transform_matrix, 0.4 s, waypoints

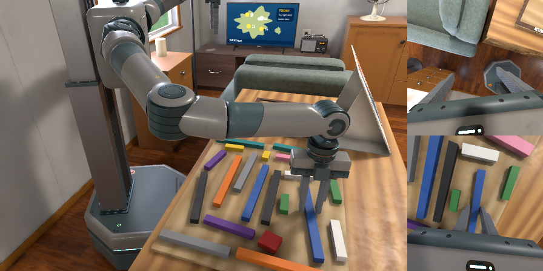R 576 -653 30, 0 0 -100, 97 -23 0, 30. L 433 359 294, 0 0 -100, 0 -100 0, 128. Base. Camera 276 -1203 595, 5 86 -51, 100 -7 -3
right matrix: 0.228 0.974 0.000 0.576 0.974 -0.228 -0.005 -0.653 -0.005 0.001 -1.000 0.030; gripper: 0.030
left matrix: 1.000 0.001 -0.002 0.433 0.001 -1.000 0.001 0.359 -0.002 -0.001 -1.000 0.294; gripper: 0.128
base: 0.000 0.000 0.000

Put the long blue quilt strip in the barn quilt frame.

right matrix: 0.237 0.971 -0.005 0.577 0.971 -0.237 -0.003 -0.653 -0.004 -0.004 -1.000 0.029; gripper: 0.018
left matrix: 1.000 0.001 -0.001 0.433 0.001 -1.000 0.001 0.360 -0.001 -0.001 -1.000 0.293
base: 0.001 0.000 0.000
